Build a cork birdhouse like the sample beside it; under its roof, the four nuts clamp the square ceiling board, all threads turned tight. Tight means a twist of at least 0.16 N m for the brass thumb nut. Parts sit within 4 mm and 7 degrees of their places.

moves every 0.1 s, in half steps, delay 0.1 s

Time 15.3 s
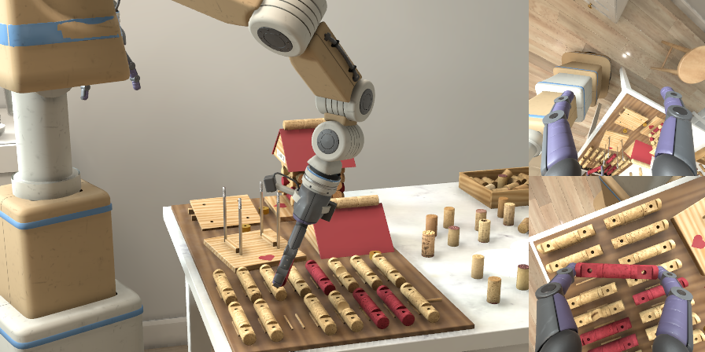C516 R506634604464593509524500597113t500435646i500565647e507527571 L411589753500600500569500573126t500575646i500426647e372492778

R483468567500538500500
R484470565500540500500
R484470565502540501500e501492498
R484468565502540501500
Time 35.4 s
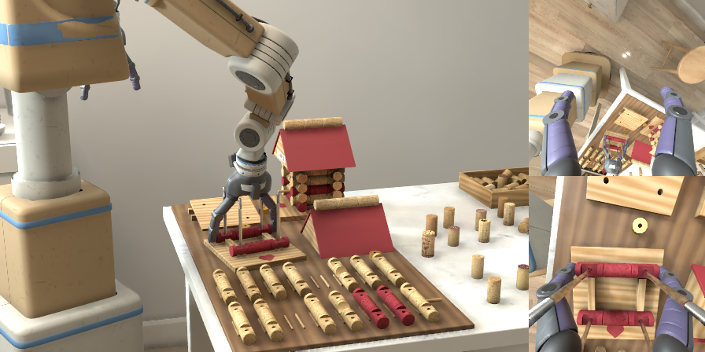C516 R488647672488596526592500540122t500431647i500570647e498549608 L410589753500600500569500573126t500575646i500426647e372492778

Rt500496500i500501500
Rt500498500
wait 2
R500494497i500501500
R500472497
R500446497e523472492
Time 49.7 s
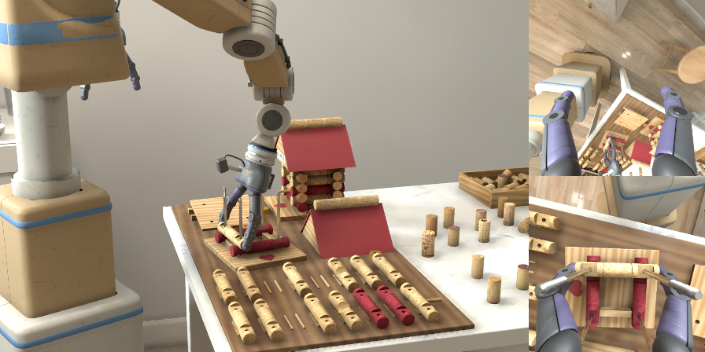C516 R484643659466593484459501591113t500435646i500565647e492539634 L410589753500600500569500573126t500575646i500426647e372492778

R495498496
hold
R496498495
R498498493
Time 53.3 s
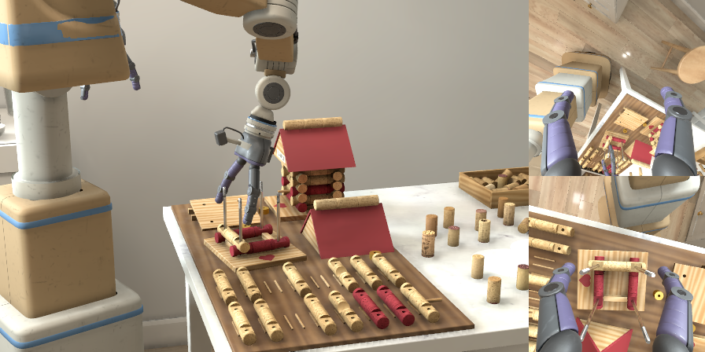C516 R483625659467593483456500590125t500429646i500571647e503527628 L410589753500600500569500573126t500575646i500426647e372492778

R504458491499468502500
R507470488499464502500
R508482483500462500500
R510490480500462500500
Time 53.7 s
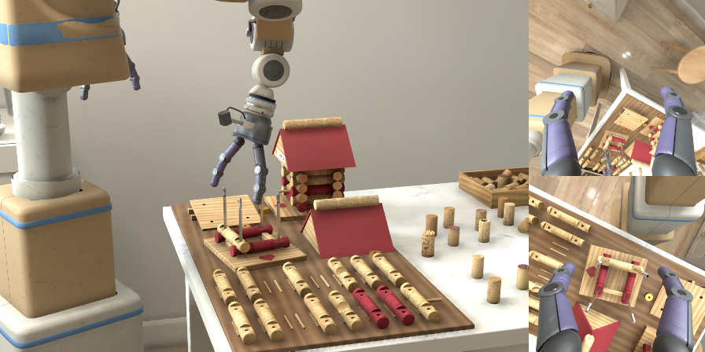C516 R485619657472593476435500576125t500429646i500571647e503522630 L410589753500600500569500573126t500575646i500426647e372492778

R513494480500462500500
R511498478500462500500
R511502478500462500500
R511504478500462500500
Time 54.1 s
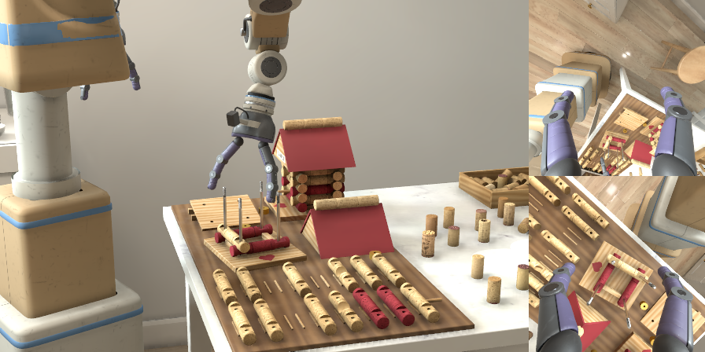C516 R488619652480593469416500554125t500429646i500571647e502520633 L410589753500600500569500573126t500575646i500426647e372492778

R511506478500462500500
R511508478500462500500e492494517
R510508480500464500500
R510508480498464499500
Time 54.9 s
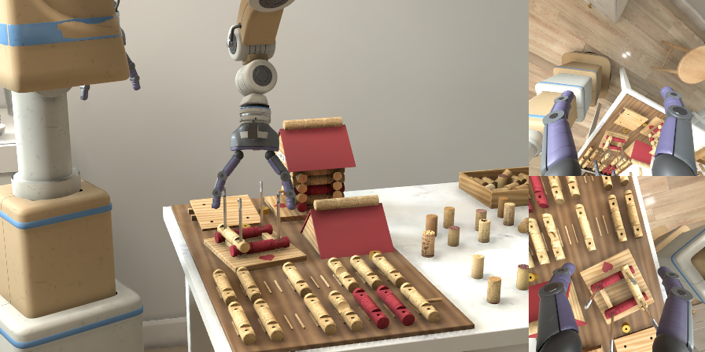C516 R494623645500593463400500501125t500429646i500571647e501518636 L410589753500600500569500573126t500575646i500426647e372492778

R511508478500464500500
R511508478500464500500e502510494
R511508478500462500500e505514486
R510508477500462500500e506516485
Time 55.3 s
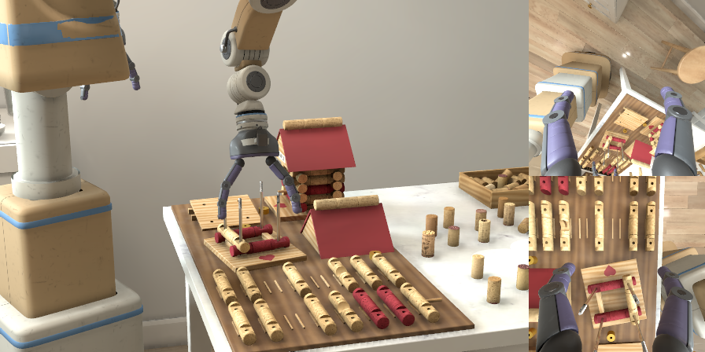C516 R497625641510593464404500473125t500429646i500571647e501519634 L410589753500600500569500573126t500575646i500426647e372492778

R511508478500462500500e506512485
R510508480500462500500
R510508480500464500500
R511510478500464500500e508512479
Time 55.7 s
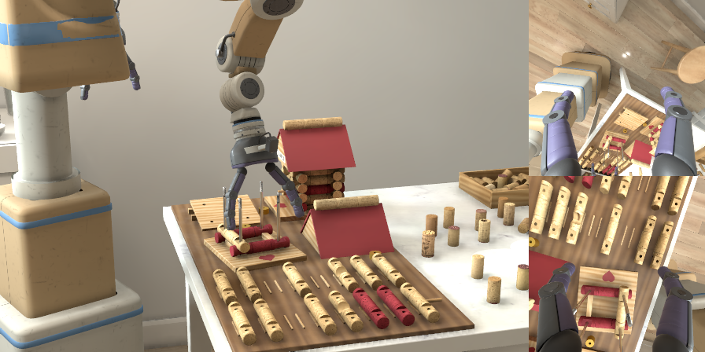C516 R499628637519593468415500448125t500429646i500571647e503521631 L410589753500600500569500573126t500575646i500426647e372492778

R511510478501462498500e512518471
R511508478501462498500e512518467
R511508478500462500500e512518464
R511508478500464500500e512516461
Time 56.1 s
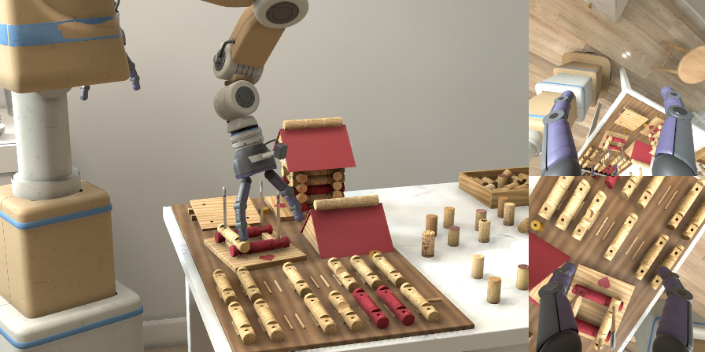C516 R502630633528593475433500426125t500429646i500571647e505525624 L410589753500600500569500573126t500575646i500426647e372492778

R511510478500464500500e512514461
R511508478500462500500e512516454
R511508478500462500500e512520444
R510508480503464500500e512516437
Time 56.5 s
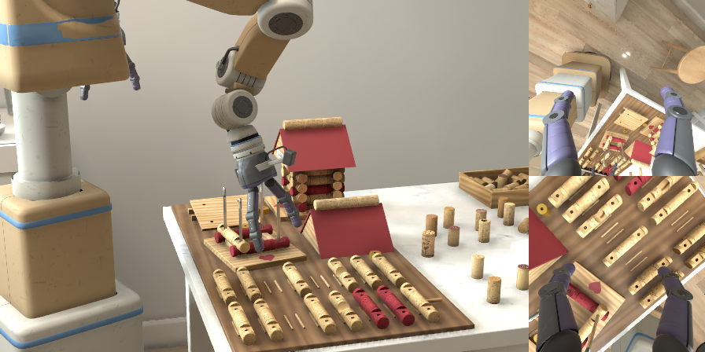C516 R505632629533593483456500410125t500429646i500571647e508529614 L410589753500600500569500573126t500575646i500426647e372492778

R511510478501462498500e510516433
R511510478500462500500e505516429
R511508478500462500500e507506430
R511508478502462501500e505498429
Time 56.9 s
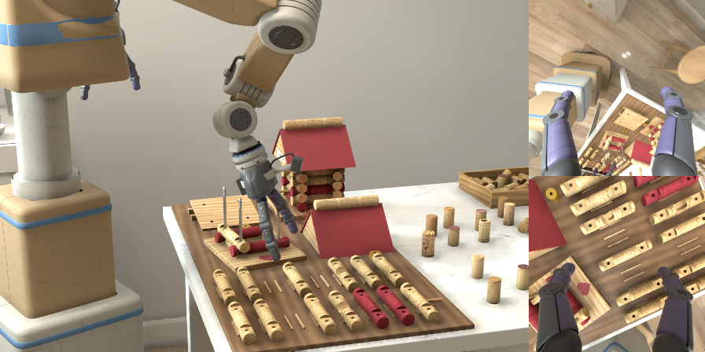C516 R508635625537593493483500402125t500429646i500571647e509532600 L410589753500600500569500573126t500575646i500426647e372492778

R511508478502462501500e501494431
R511508478500462500500e500492430
R510508480500462500500e496494435
R509510482503464500500e494494441
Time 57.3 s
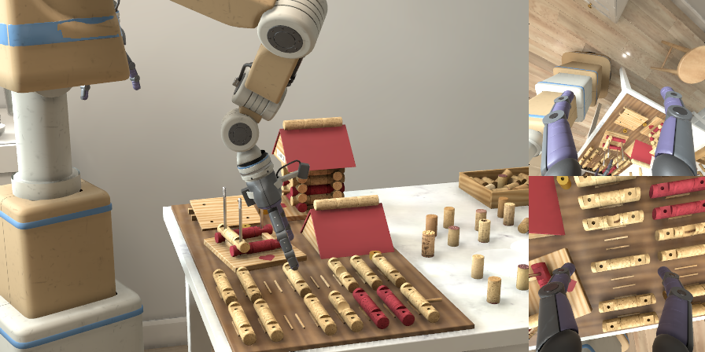C516 R511637621537593503510499400125t500429646i500571647e509531585 L410589753500600500569500573126t500575646i500426647e372492778

R506512489503474500500e493500460
R502512494502484501500e492506477
R498508499500492500500
hold
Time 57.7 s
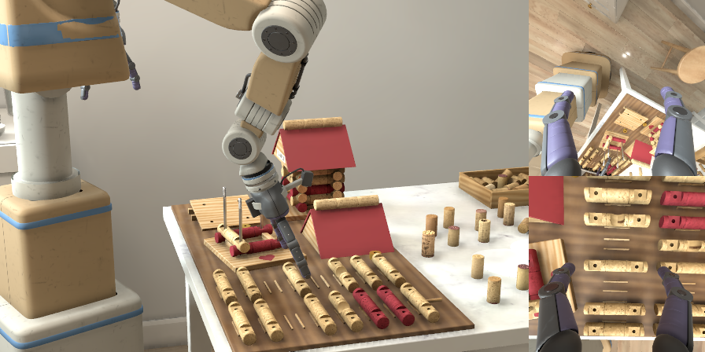C516 R512640620536593508523500403125t500429646i500571647e508531580 L410589753500600500569500573126t500575646i500426647e372492778

hold
hold
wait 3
R499496502
hold
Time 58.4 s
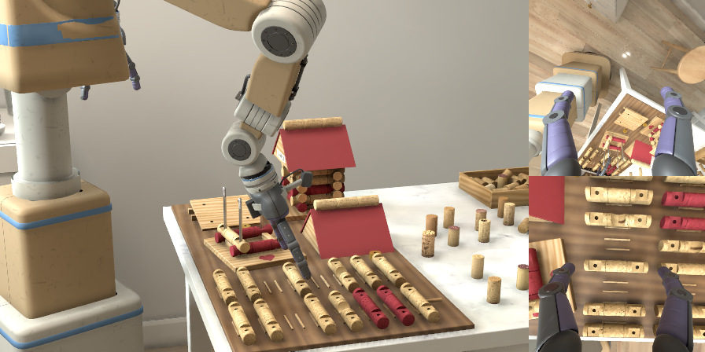C516 R512640620536593508523500403125t500429646i500571647e508531580 L410589753500600500569500573126t500575646i500426647e372492778

R497498500
hold
hold
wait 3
R500512500e494512498
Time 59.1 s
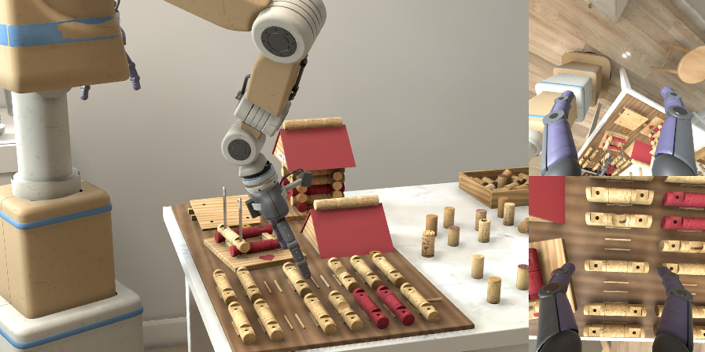C516 R511640620536593509523500403125t500429646i500571647e508531580 L410589753500600500569500573126t500575646i500426647e372492778

R501526498e488524496
R501532498
R500532500
R500528500
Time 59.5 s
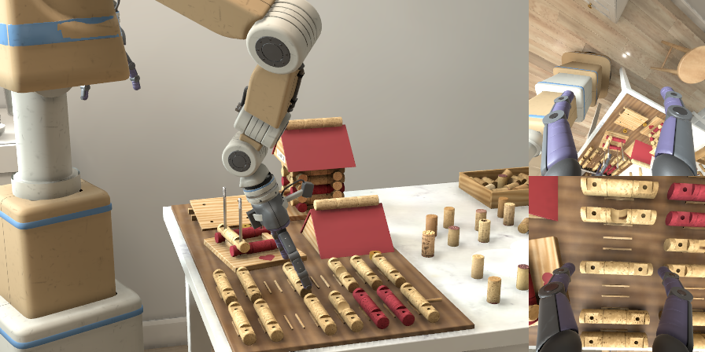C516 R512646620536593508523500403125t500429646i500571647e506536581 L410589753500600500569500573126t500575646i500426647e372492778

R498520499
R498510499
R497502498
hold
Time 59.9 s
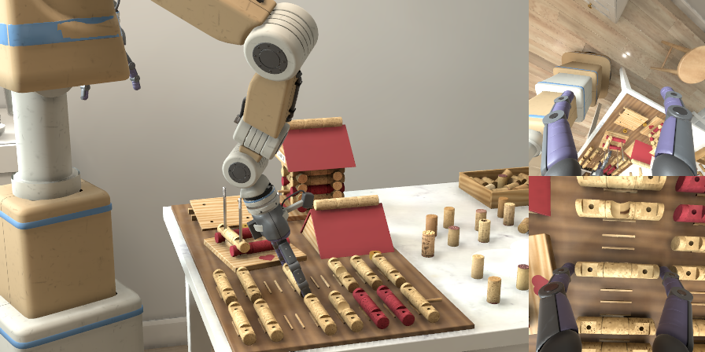C516 R512650620536593508523500403125t500429646i500571647e505538582 L410589753500600500569500573126t500575646i500426647e372492778

hold
Rt500505500i500495500
hold
Ri500495500
Rt500499500i500499500
Rt500512503i500479504
Rt500527504i500458503
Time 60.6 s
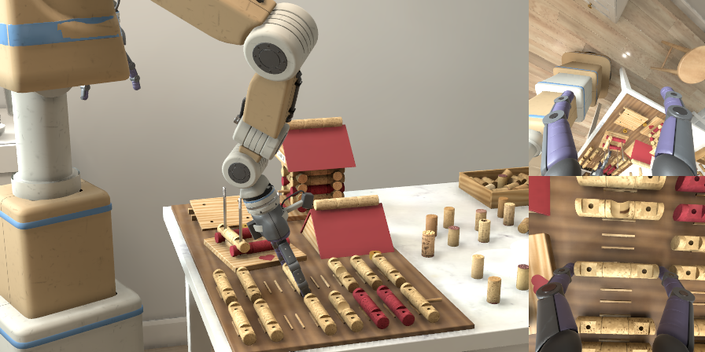C516 R512650620536593508523500403117t500432646i500566647e505538582 L410589753500600500569500573126t500575646i500426647e372492778

R498494499t500539502i500443497
R498478499
R498456499t500539500i500444495
R498430499
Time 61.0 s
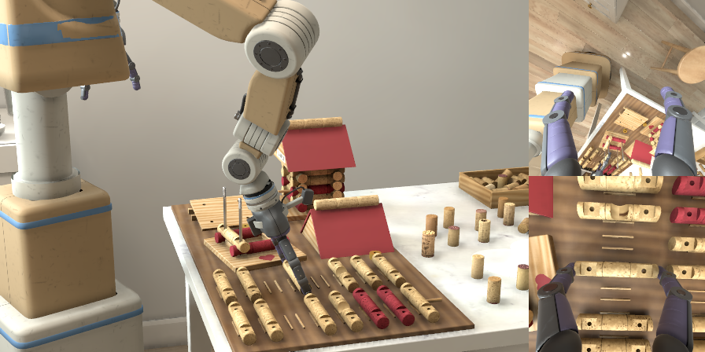C516 R512645620536593509523500403113t500435647i500564647e506535580 L410589753500600500569500573126t500575646i500426647e372492778

R500408500
R497396508500498500500
R491400518500496500500
R484416545500492500500
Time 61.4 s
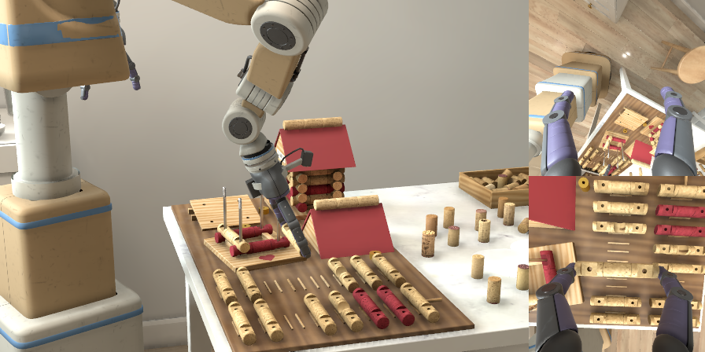C516 R511625622536593510525501403113t500435647i500565647e508525574 L410589753500600500569500573126t500575646i500426647e372492778

R475440571500490500500e524484585
R469464589497490500500
R467482595497490500500
R463488600498490499500
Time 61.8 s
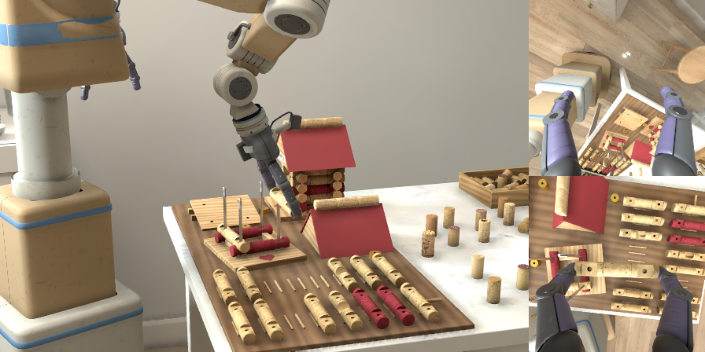C516 R505617639535593512532501405113t500435647i500565647e512524595 L411589753500600500569500573126t500575646i500426647e372492778

R464488595500490500500
R465488594500490500500e482488611
R469490584500490500500e479480599
R477490565500492500500
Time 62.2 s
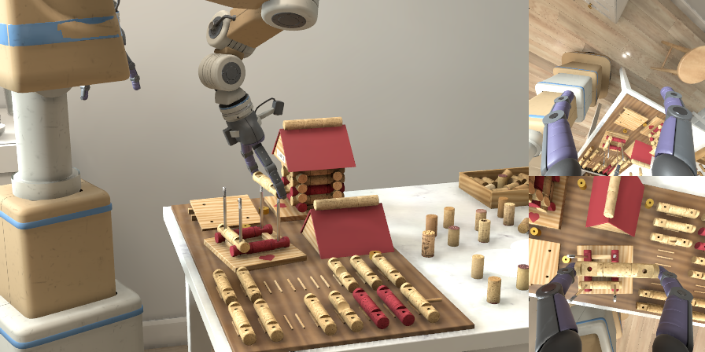C516 R499615659534593515539500408113t500435647i500565647e508523618 L410589753500600500569500573126t500575646i500426647e372492778

R482492541500496500500
R491496518
hold
R497498498502498501500
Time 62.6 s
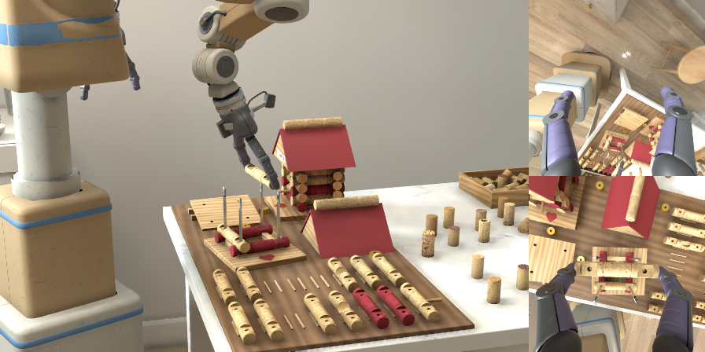C516 R496615666534593515541500409113t500435647i500565647e506523624 L410589753500600500569500573126t500575646i500426647e372492778

hold
hold
R500498497
hold
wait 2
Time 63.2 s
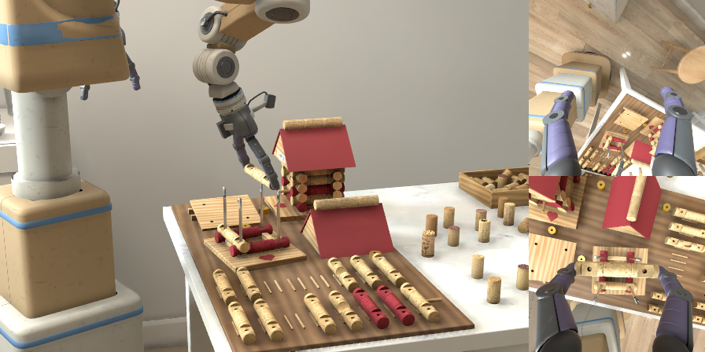C516 R496614665533593516542501409113t500435647i500565647e506523623 L410589753500600500569500573126t500575646i500426647e372492778

hold
hold
hold
R500496497
hold
hold
hold
hold
R498498496
hold
hold
R500498497
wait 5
R510502503
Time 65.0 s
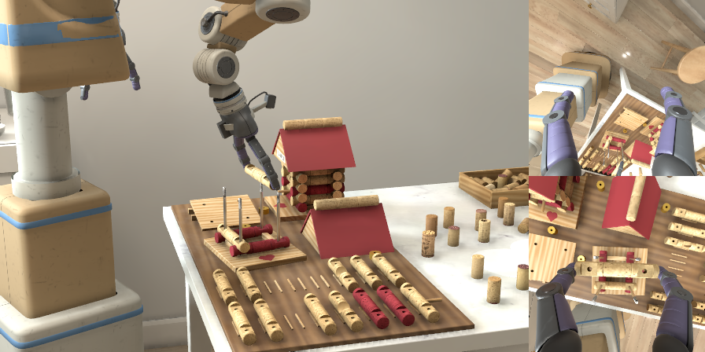C516 R496615665533593516542501409113t500435647i500565647e506523623 L410589753500600500569500573126t500575646i500426647e372492778

R520510507501500498500
R518514506
R512514501
R506514499
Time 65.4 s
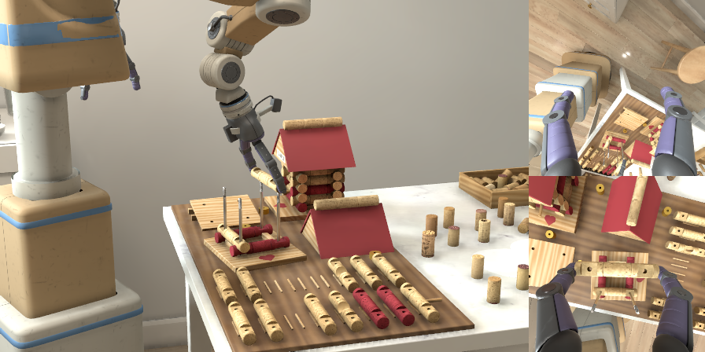C516 R500618667534593516542500409113t500435647i500565647e507524622 L410589753500600500569500573126t500575646i500426647e372492778

R501512498
R498508499
R500508497
hold
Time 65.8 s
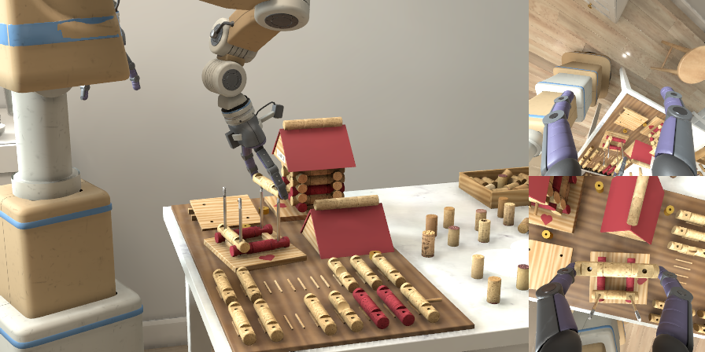C516 R500620667534593516542500409113t500435647i500565647e506526621 L410589753500600500569500573126t500575646i500426647e372492778

hold
hold
R497516498
R497536498
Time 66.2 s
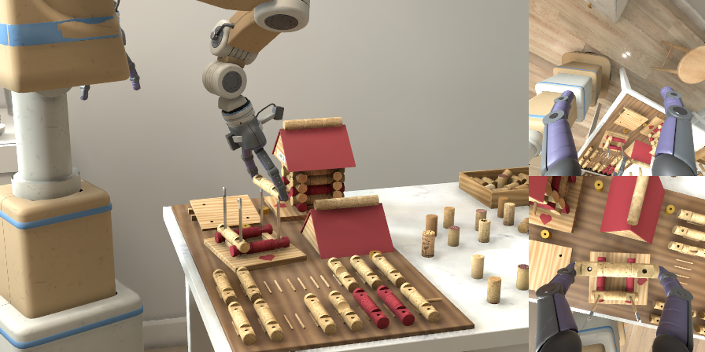C516 R500622667534593516542501409113t500435647i500565647e506527621 L410589753500600500569500573126t500575646i500426647e372492778

R498548499
R500552497
R498554499500500500500
R497554498
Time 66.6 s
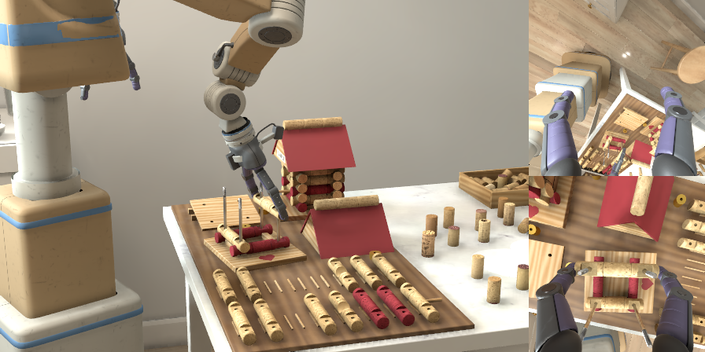C516 R500634667534593515541500409113t500435647i500565647e503533622 L410589753500600500569500573126t500575646i500426647e372492778

R497548498
R500540497
R500528497
R498518496
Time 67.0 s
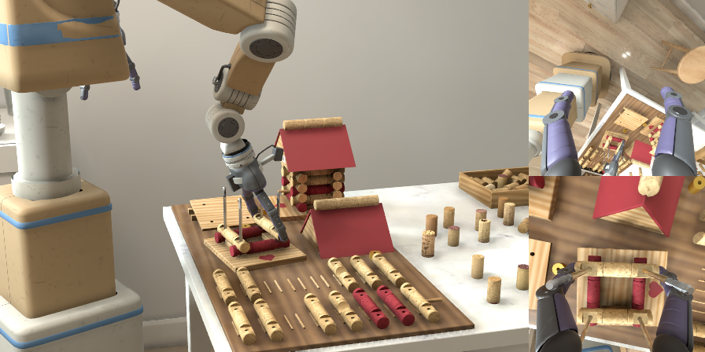C516 R500643667534593515541500409113t500435647i500565647e500539622 L410589753500600500569500573126t500575646i500426647e372492778

R498508499
hold
hold
Rt500528502i500456500
Rt500509502i500485503
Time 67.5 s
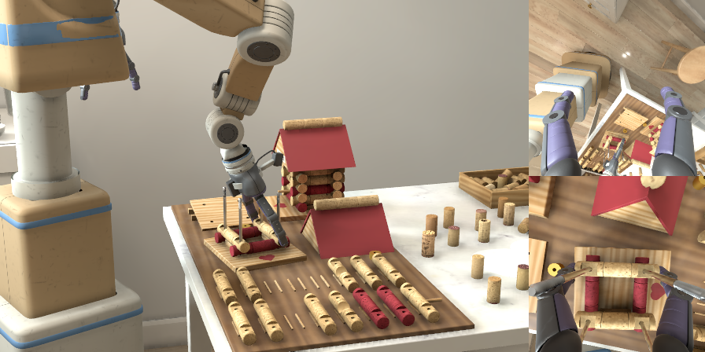C516 R500644667534593516541500409113t500436647i500566647e499539622 L410589753500600500569500573126t500575646i500426647e372492778

Rt500499500i500501500
Rt500497500i500503500
Rt500495500i500504501
Ri500503501
Rt500496500i500501501
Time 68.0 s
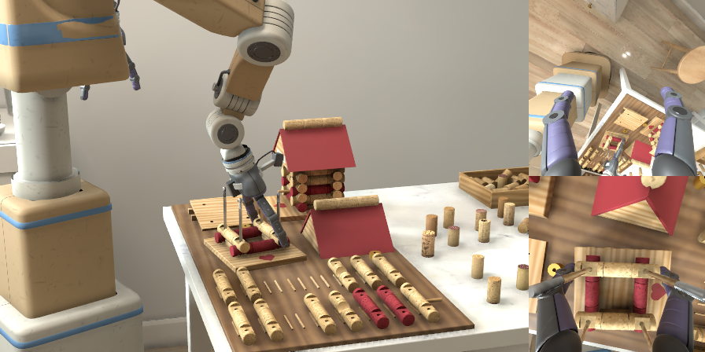C516 R500644667534593516541500409123t500431647i500571647e499539622 L410589753500600500569500573126t500575646i500426647e372492778

Ri500499500
hold
Ri500500499
R500492497
R500472497
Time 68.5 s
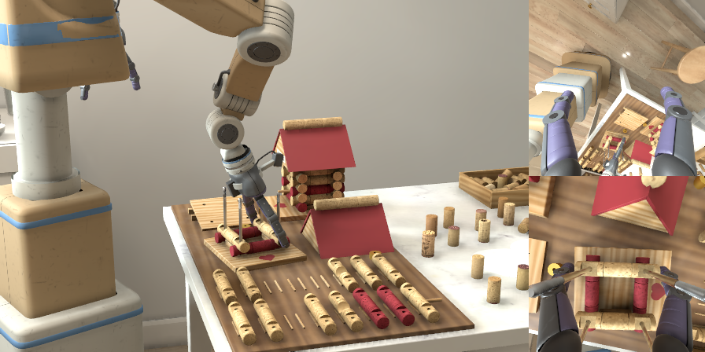C516 R500644667534593516541500409126t500428646i500570647e499539622 L410589753500600500569500573126t500575646i500426647e372492778

R500446497
R500418497
R500398497
R506390492498502499500
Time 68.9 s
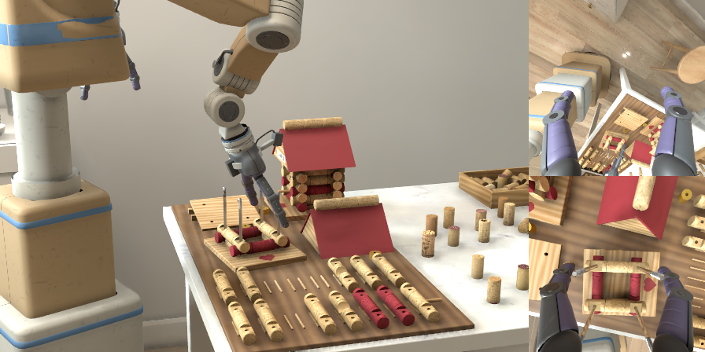C516 R500628667534593516542501409126t500428646i500571647e505531620 L410589753500600500569500573126t500575646i500426647e372492778

R515396484
R534430458499504502500
R556470432498506503500
R569502417498508503500
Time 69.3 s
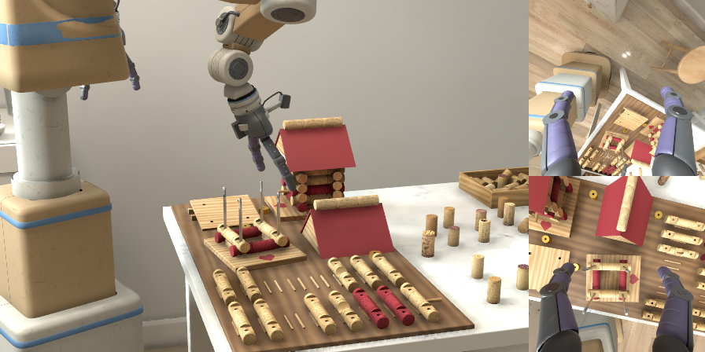C516 R507613659534593515539500408126t500428646i500571647e511521611 L410589753500600500569500573126t500575646i500426647e372492778

R571522415498508503500e516492405
R572530414500506503500e507494403
R569528417500506503500
R568528419499506502500
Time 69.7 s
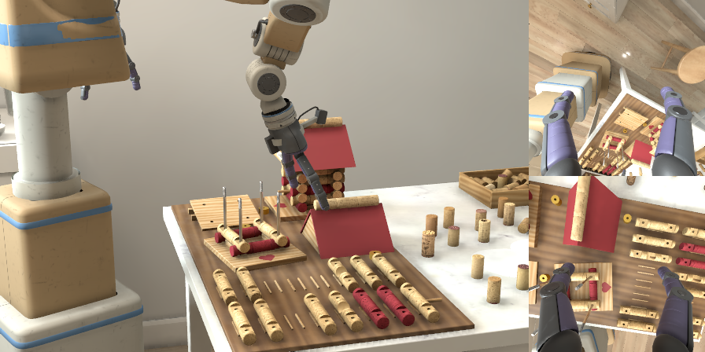C516 R523619641532594512534501406126t500428646i500571647e513519590 L410589753500600500568500573126t500575646i500426647e372492778

R567528420499506502500
R569530417500506503500
R569528417500506503500
R567528417499504502500
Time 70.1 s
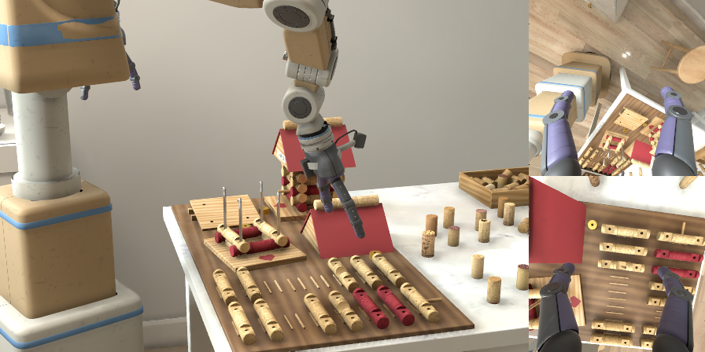C516 R538626624531595510530501405126t500428646i500571647e511520577 L410589753500600500569500573126t500575646i500426647e372492778

R567528420499506502500
R568528419499506502500
R567528420500506500500
R564528421499506502500
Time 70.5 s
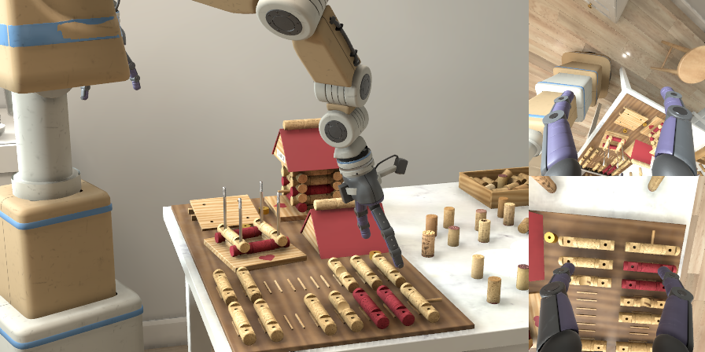C516 R553633606529595508526500403126t500428646i500571647e509523574 L411589753500600500569500573126t500575646i500426647e372492778

R559524431499506502500
R543522450
R524520471
R508510489
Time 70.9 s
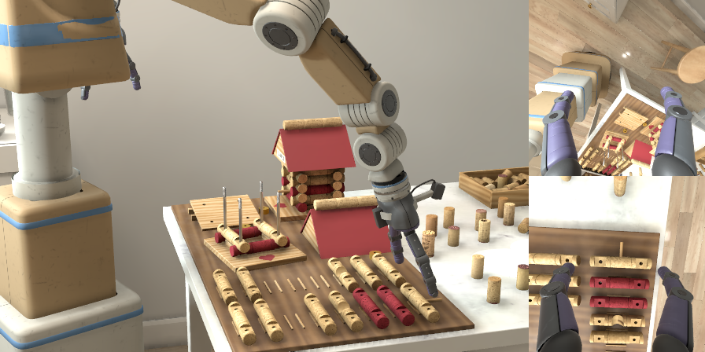C516 R563639595528596507524500403126t500428646i500571647e508529577 L411589753500600500569500573126t500575646i500426647e372492778

R500500497
R497496500500502500500
hold
hold
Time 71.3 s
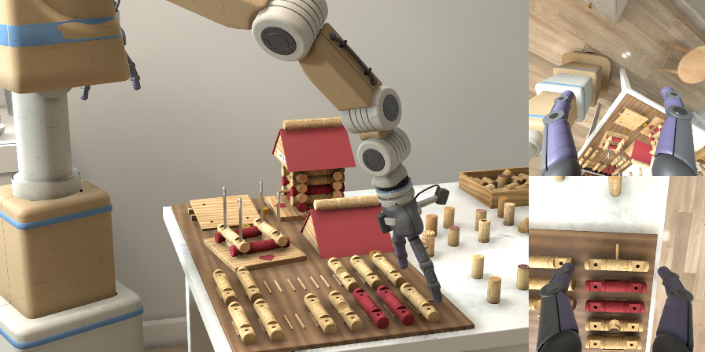C516 R563640595528596507523500403126t500428646i500571647e508530578 L411589753500600500569500573126t500575646i500426647e372492778

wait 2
R494496501
hold
R496496502
hold
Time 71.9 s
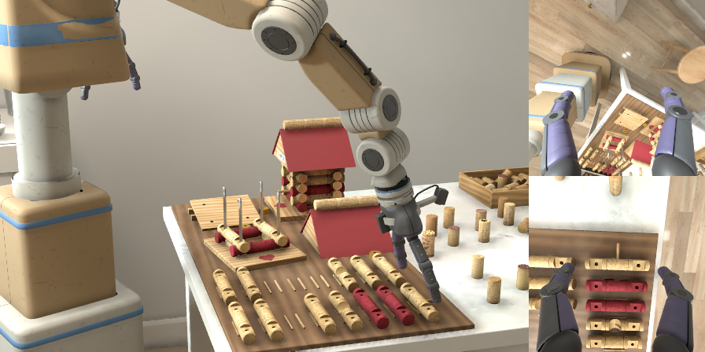C516 R563640595528596507523500403126t500428646i500571647e508530578 L411589753500600500569500573126t500575646i500426647e372492778

hold
hold
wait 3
R500510497
R501524498
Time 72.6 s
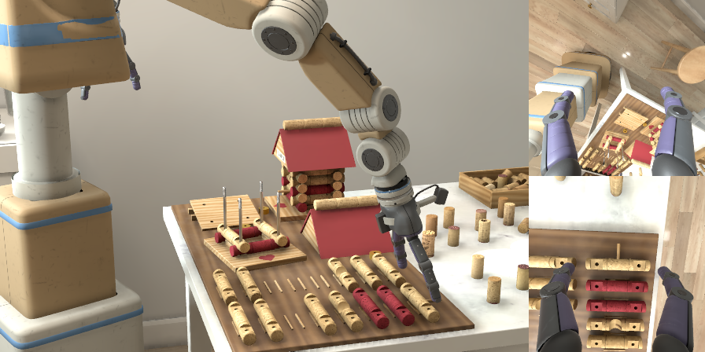C516 R563641595528596507523500403126t500428646i500571647e508531579 L411589753500600500569500573126t500575646i500426647e372492778

R500530500
R498530499
R498526499
R497522500
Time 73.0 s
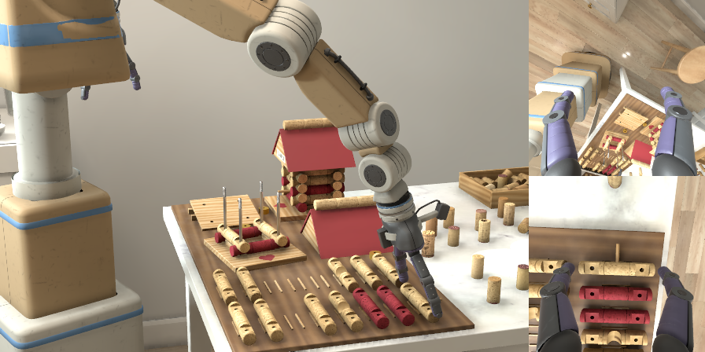C516 R563648595528596507523500403126t500428646i500571647e505539584 L411589753500600500569500573126t500575646i500426647e372492778

hold
R497500500
hold
hold
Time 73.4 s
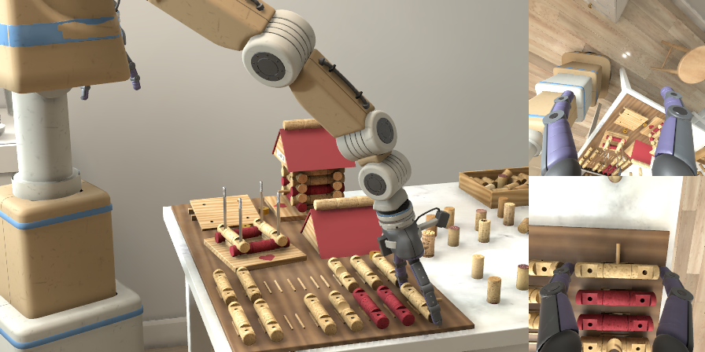C516 R564650595528596507523500403121t500431647i500568647e504541587 L411589753500600500569500573126t500575646i500426647e372492778

Rt500505500i500495500
hold
Ri500495500
Ri500498500
Rt500511503i500480504
Rt500526504i500459502
R496492499t500538502i500443496
R493472502500504500500i500444496
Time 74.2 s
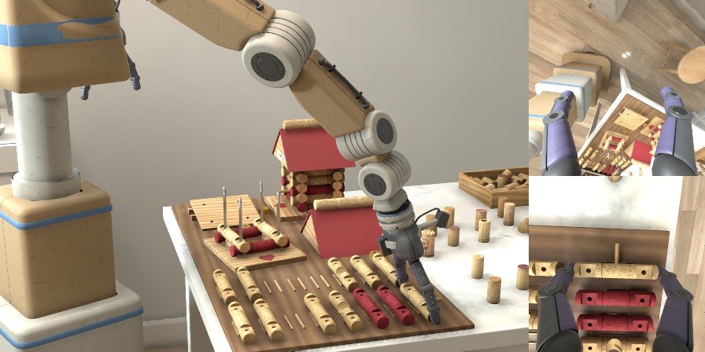C516 R564650595528596507523500403114t500434647i500564647e504541586 L411589753500600500569500573126t500575646i500426647e372492778

R487454508500510500500t500538501i500443495
R466450529500520500500
R442456551500532500500
R431460563500538500500
